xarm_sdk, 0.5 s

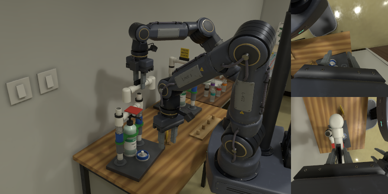R 494 33 367, -1 0 -100, -96 29 1, 24. L 313 200 231, 0 0 -100, 49 87 0, 50. Base. Camera 106 974 791, 32 -84 -43, -93 -36 1
right.set_servo_cartesian([494.1, 32.6, 366.8, 179.7, -0.3, -106.6])
right.set_gripper_position(185)
left.set_servo_cartesian([312.7, 200.1, 231.5, 179.8, 0.1, 150.3])
left.set_gripper_position(387)
base.move(0.0, 0.0, 0.0)

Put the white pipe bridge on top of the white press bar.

right.set_servo_cartesian([532.3, 57.9, 347.5, 180.0, 0.0, -97.3])
right.set_gripper_position(90)
left.set_servo_cartesian([312.8, 200.2, 231.5, 179.9, 0.0, 150.3])
base.move(0.0, 0.1, 0.0)
